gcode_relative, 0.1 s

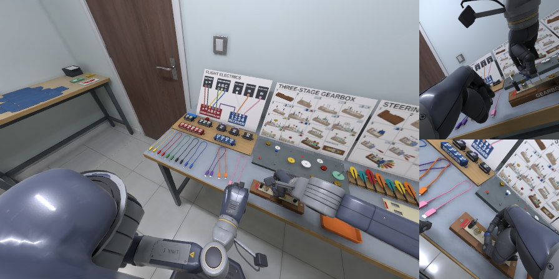R 442 -83 50, -2 9 -100, 98 18 0, 1, tips 18 34 107, 19 56 109, 7 45 62, -10 42 56, -22 42 51. L 373 18 70, 76 -7 -65, -65 -9 -75, 0, tips 21 -44 80, 18 -48 125, 6 -43 74, -10 -40 66, -22 -38 60. Base. Camera 106 34 573, 64 31 -70, 43 -90 0

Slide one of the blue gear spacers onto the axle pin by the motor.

T1 G91 G1 X-0.2 Y0.1 Z-5.4 A0.0 B0.0 C0.0 S0.0
